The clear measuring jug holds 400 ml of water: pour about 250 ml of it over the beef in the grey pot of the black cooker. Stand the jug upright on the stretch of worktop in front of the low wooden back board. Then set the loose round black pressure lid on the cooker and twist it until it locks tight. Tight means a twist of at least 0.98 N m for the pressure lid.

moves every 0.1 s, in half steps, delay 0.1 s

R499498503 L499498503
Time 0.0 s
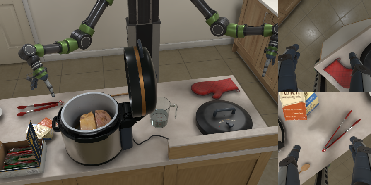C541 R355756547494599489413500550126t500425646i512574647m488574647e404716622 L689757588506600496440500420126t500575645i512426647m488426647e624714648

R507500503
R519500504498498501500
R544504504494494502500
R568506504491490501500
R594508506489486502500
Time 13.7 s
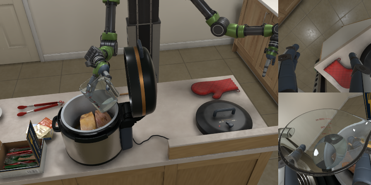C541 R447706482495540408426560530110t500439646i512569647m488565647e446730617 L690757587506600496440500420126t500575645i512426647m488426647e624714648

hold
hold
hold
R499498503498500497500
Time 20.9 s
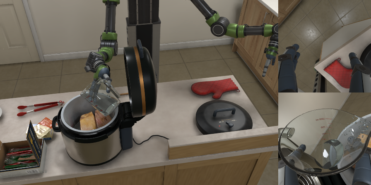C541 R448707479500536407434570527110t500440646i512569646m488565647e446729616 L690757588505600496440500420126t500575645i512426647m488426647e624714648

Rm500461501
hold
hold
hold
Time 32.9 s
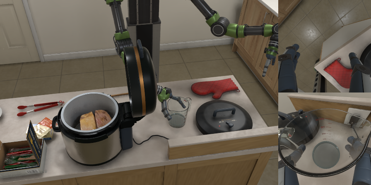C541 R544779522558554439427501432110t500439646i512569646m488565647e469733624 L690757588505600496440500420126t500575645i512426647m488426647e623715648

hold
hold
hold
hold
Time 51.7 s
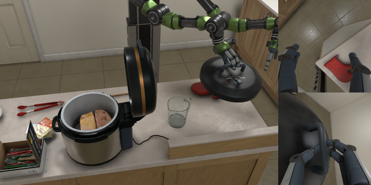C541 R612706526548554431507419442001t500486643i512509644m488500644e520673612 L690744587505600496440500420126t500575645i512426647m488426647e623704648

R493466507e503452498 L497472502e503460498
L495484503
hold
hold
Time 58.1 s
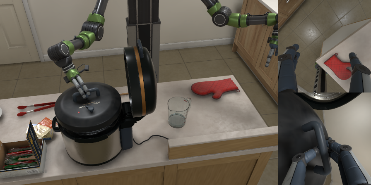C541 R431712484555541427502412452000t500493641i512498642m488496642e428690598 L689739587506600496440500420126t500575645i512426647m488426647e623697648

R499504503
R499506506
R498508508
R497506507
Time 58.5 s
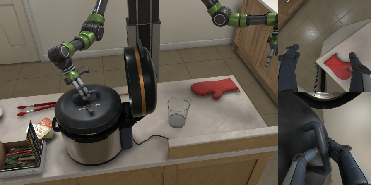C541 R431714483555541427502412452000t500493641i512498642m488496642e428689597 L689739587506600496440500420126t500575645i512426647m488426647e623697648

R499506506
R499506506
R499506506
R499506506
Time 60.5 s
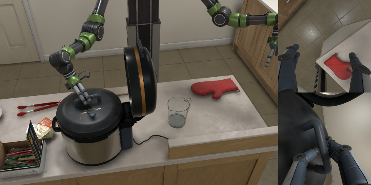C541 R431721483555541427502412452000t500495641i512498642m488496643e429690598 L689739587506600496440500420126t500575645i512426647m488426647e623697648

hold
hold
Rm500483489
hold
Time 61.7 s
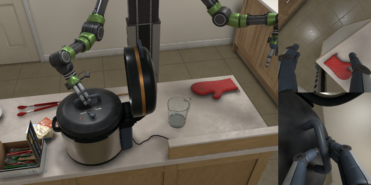C541 R431721483555541427501412452000t500495641i512498642m488496643e429690598 L689739587506600496440500420126t500575645i512426647m488426647e623697648

hold
hold
hold
hold
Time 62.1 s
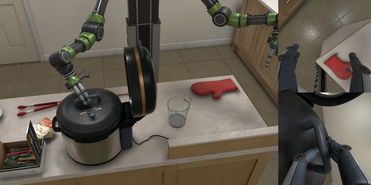C541 R431721483555541427501412452000t500495641i512498642m488496643e429690598 L689739587506600496440500420126t500575645i512426647m488426647e623697648

hold
hold
hold
hold
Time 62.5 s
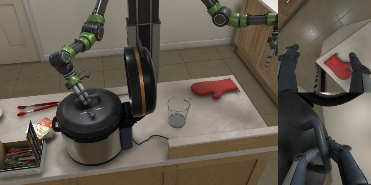C541 R431721483555541427501412452000t500495641i512498642m488496643e429690598 L689739587506600496440500420126t500575645i512426647m488426647e623697648

hold
hold
hold
hold
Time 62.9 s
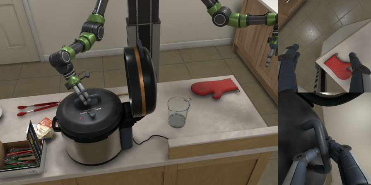C541 R431721483555541427501412452000t500495641i512498642m488496643e429690598 L689739587506600496440500420126t500575645i512426647m488426647e623697648

hold
hold
hold
hold
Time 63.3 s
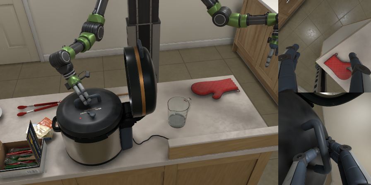C541 R431721483555541427501412452000t500495641i512498642m488496643e429690598 L689739587506600496440500420126t500575645i512426647m488426647e623697648

hold
hold
hold
hold
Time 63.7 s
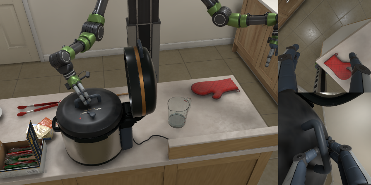C541 R431721483555541427501412452000t500495641i512498642m488496643e429690598 L689739587506600496440500420126t500575645i512426647m488426647e623697648

hold
hold
hold
hold
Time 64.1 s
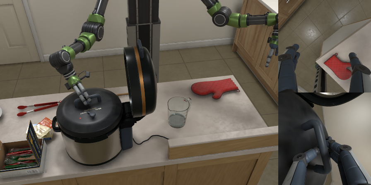C541 R431721483555541427501412452000t500495641i512498642m488496643e429690598 L689739587506600496440500420126t500575645i512426647m488426647e623697648

hold
hold
hold
hold
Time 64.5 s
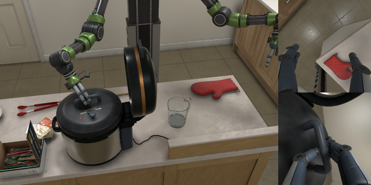C541 R431721483555541427501412452000t500495641i512498642m488496643e429690598 L689739587506600496440500420126t500575645i512426647m488426647e623697648

hold
hold
hold
hold
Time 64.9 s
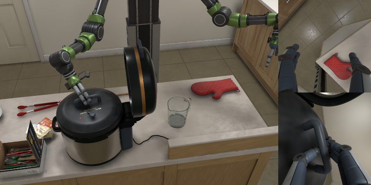C541 R431721483555541427501412452000t500495641i512498642m488496643e429690598 L689739587506600496440500420126t500575645i512426647m488426647e623697648

hold
hold
hold
hold
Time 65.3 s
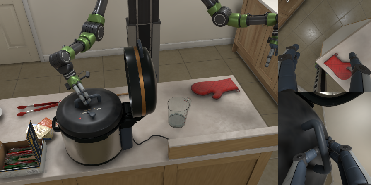C541 R431721483555541427501412452000t500495641i512498642m488496643e429690598 L689739587506600496440500420126t500575645i512426647m488426647e623697648

hold
hold
hold
hold
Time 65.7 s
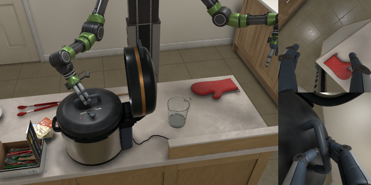C541 R431721483555541427501412452000t500495641i512498642m488496643e429690598 L689739587506600496440500420126t500575645i512426647m488426647e623697648

hold
hold
hold
hold
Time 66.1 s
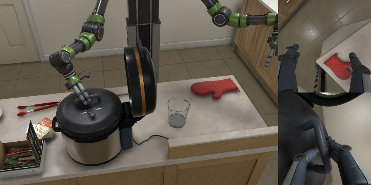C541 R431721483555541427501412452000t500495641i512498642m488496643e429690598 L689739587506600496440500420126t500575645i512426647m488426647e623697648

hold
hold
hold
hold
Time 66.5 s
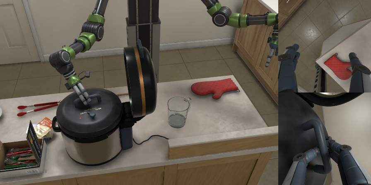C541 R431721483555541427501412452000t500495641i512498642m488496643e429690598 L689739587506600496440500420126t500575645i512426647m488426647e623697648

hold
hold
hold
hold
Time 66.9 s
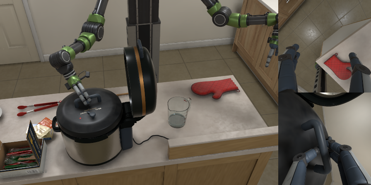C541 R431721483555541427501412452000t500495641i512498642m488496643e429690598 L689739587506600496440500420126t500575645i512426647m488426647e623697648

hold
hold
hold
hold
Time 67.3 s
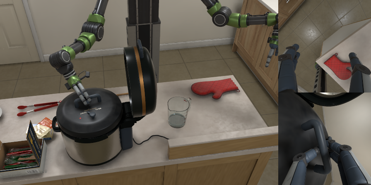C541 R431721483555541427501412452000t500495641i512498642m488496643e429690598 L689739587506600496440500420126t500575645i512426647m488426647e623697648

hold
hold
hold
hold
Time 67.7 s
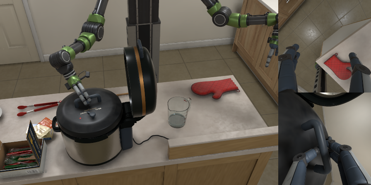C541 R431721483555541427501412452000t500495641i512498642m488496643e429690598 L689739587506600496440500420126t500575645i512426647m488426647e623697648

hold
hold
hold
hold
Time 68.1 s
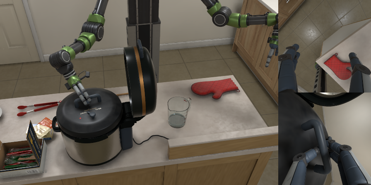C541 R431721483555541427501412452000t500495641i512498642m488496643e429690598 L689739587506600496440500420126t500575645i512426647m488426647e623697648

hold
hold
hold
hold
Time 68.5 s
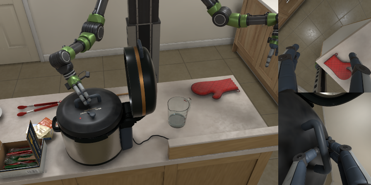C541 R431721483555541427501412452000t500495641i512498642m488496643e429690598 L689739587506600496440500420126t500575645i512426647m488426647e623697648

hold
hold
hold
hold
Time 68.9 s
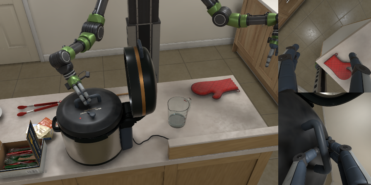C541 R431721483555541427501412452000t500495641i512498642m488496643e429690598 L689739587506600496440500420126t500575645i512426647m488426647e623697648

hold
hold
hold
hold
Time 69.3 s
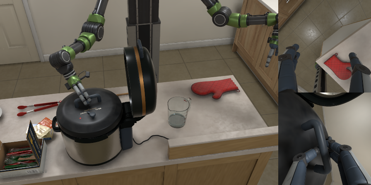C541 R431721483555541427501412452000t500495641i512498642m488496643e429690598 L689739587506600496440500420126t500575645i512426647m488426647e623697648

hold
hold
hold
hold
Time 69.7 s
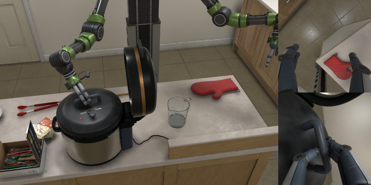C541 R431721483555541427501412452000t500495641i512498642m488496643e429690598 L689739587506600496440500420126t500575645i512426647m488426647e623697648

hold
hold
hold
R500492507
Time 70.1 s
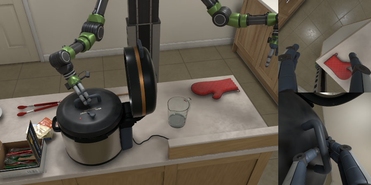C541 R431721483555541427501412452000t500495641i512498642m488496643e429690598 L689739587506600496440500420126t500575645i512426647m488426647e623697648

hold
hold
hold
hold
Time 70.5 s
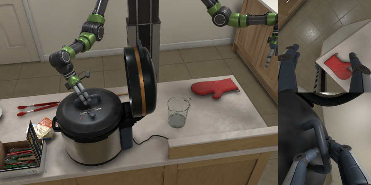C541 R431721483555541427501412452000t500495641i512498642m488496643e429690598 L689739587506600496440500420126t500575645i512426647m488426647e623697648

R500496507t500513493i500492496m500490495
R500496507503500501500t500501500i500499500m500499500
R500496507507500503500t500498500i500502500m500502500
R501496509511500505500t500497500i500503500m500503500
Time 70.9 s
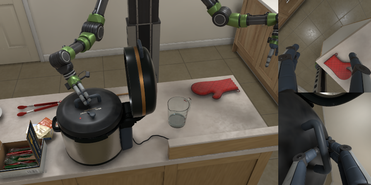C541 R431721483555541427502412452000t500494642i512499643m488497644e428690598 L689739587506600496440500420126t500575645i512426647m488426647e623697648

R500496510513500505500t500497499i500505500m500504500
R496494512516500506500t500492500i500511501m500512501
R493492515519500506500t500480501i500521503m500523502
R488486518519500506500t500468501i500529503m500527502
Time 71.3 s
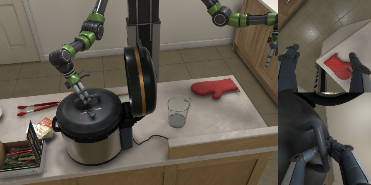C541 R431720484554547430504416446000t500488643i512504643m488502644e429687596 L690739588506600496440500420126t500575645i512426647m488426647e623697648

R484482523518500505500t500462500i500532503m500533502
R481478525515500504500t500469501i500533502m500534501
R475472527511496505500t500474500i500525500m500527500
R472470526505492507500t500478500
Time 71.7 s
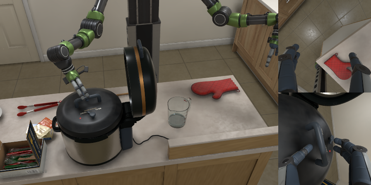C541 R429717487552556435507422438063t500456644i512537647m488535647e428684594 L690739588505600496440500420126t500575645i512426647m488426647e623697648

R470464520494482512500t500482498m500508499
R470460513481474515500t500488499i500503500
R473458506470462520500t500502500
R478458503464452525500t500511501
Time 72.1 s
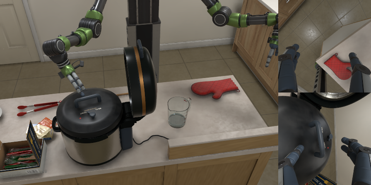C541 R424711490554558439517421440101t500434644i512552646m488552646e426683594 L690739587506600496440500420126t500575645i512426647m488426647e624697648

R484464501460446527500t500513501
R489468502462444529500
R494476502463444530500
R498482501464442532500
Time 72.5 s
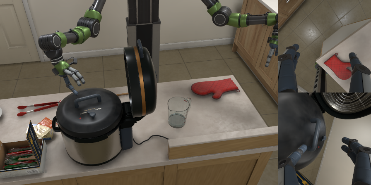C541 R421705490563554445544416469091t500445645i512553647m488552646e424682594 L690739588506600496440500420126t500575645i512426647m488426647e624697648

R503490498463444535500
R507494495464444537500
R513498494463446538500
R514500493463446538500
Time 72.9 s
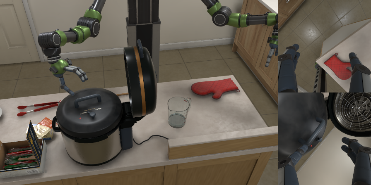C541 R422703490570557456565425506090t500446645i512553647m488552646e424682594 L689739588506600496440500420126t500575645i512426647m488426647e624697648

R516504491464448539500
R517506493465448541500
R518508495467448544500
R518510498470448545500
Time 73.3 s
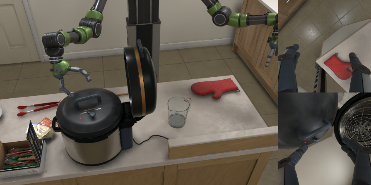C541 R425703488568565465573447544090t500446645i512553647m488552646e427683594 L690739588506600496440500420126t500575645i512426647m488426647e624697648

R517512500470448545500
R519516504470450545500
R516520506473454543500
R515528507477458537500
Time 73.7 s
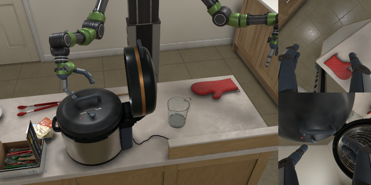C541 R428706488558577473564477573090t500446645i512553647m488552646e430687595 L690739588506600496440500420126t500575645i512426647m488426647e623697648

R511536505482468530500
R508544504486476522500
R502546503
R499544503496494505500
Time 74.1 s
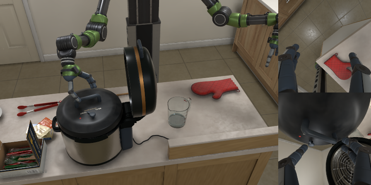C541 R430712488548584475549498587090t500446645i512553647m488552646e434692597 L690739588505600496440500420126t500575645i512426647m488426647e623697648

R498536501
R498526501
hold
R498504504
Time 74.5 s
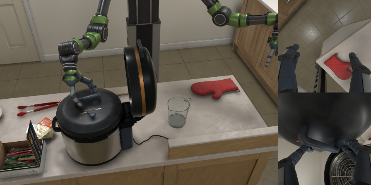C541 R431719488546585475547501588090t500446645i512553647m488552646e434694599 L690739588505600496440500420126t500575645i512426647m488426647e624697648

hold
hold
hold
hold
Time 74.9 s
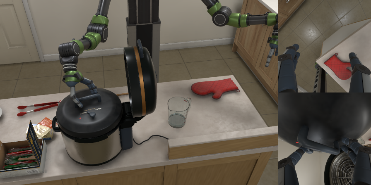C541 R431720488546585475547501588090t500446645i512553647m488552646e434694599 L690739588505600496440500420126t500575645i512426647m488426647e624697648

hold
hold
hold
hold
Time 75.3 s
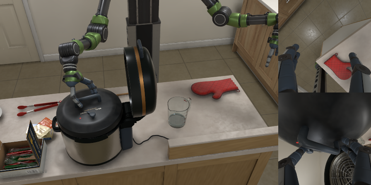C541 R430720488546585475547501588090t500446645i512553647m488552646e434694599 L690739588505600496440500420126t500575645i512426647m488426647e624697648

hold
hold
hold
hold
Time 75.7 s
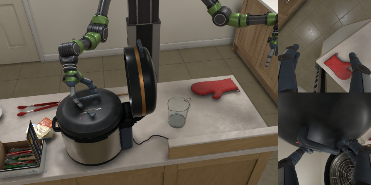C541 R430720488546585475547501588090t500446645i512553647m488552646e434694599 L690739588505600496440500420126t500575645i512426647m488426647e624697648

R499498503499510498500
R501498504499520498500
R503500505500532500500
R505500507500540500500
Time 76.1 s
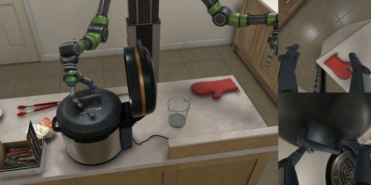C541 R431720488546584472552501586090t500446645i512553647m488552646e435695600 L690739588506600496440500420126t500575645i512426647m488426647e624697648

R506500505500544500500
R505498507500546500500
R506498505500546500500
R505498504500546500500
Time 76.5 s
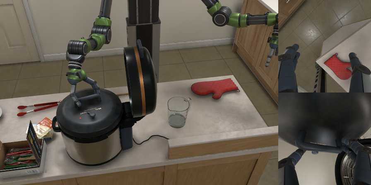C541 R431720489537585462571500570090t500446645i512553647m488553646e440700603 L690739588505600496440500420126t500575645i512426647m488426647e623697648

R504500502500544500500
R504500502500542500500t500501501
R504500502500538500500m500498501
R502500503500534500500m500497501
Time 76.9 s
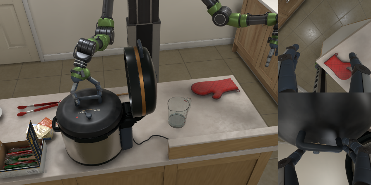C541 R432720489526584453587500549092t500445645i512553647m488555646e444702604 L690739588505600496440500420126t500575645i512426647m488426647e624697648

R501500504500530500500m500495501
R499500506500528500500t500506500i500496500m500493501
R497500507500524500500t500507500i500495500m500492501
R498502508500522500500
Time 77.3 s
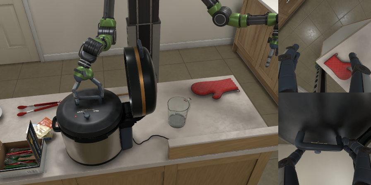C541 R433719488518584449594501534094t500443646i512552647m488558646e447701604 L690739587505600496440500420126t500575645i512426647m488426647e623697648

R498502508502520499500
R498502508502518499500
R498502508502514499500
R497502509500512500500
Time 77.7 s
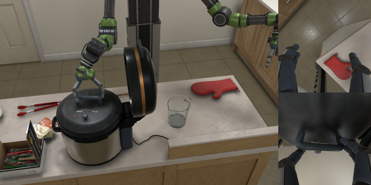C541 R434719488513584448597501524091t500445645i512548647m488558646e449701603 L690739587505600496440500420126t500575645i512426647m488426647e623697648

R497502509
R497502509502510499500
R497502509502510499500t500504501i500501500m500493501
Rt500503500i500502500m500494501
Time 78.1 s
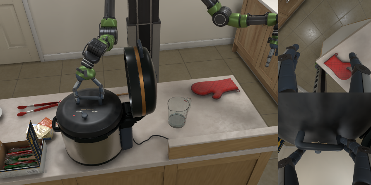C541 R434719487511584447598501521091t500445645i512548647m488558646e449701603 L690739587505600496440500420126t500575645i512426647m488426647e623697648

R497502509500510500500i500503500m500495501
Rt500504500i500501500m500494501
R496502512502510499500t500507501i500498500m500491501
R496502512t500509501i500496500m500490501
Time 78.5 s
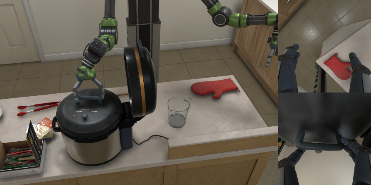C541 R434719487510584447598501519093t500444645i512550647m488558646e450701603 L690739587505600496440500420126t500575645i512426647m488426647e623697648

R496502512502510499500
Rt500509500m500489501
R496502512502512499500m500490501
R499502513502516499500t500508500
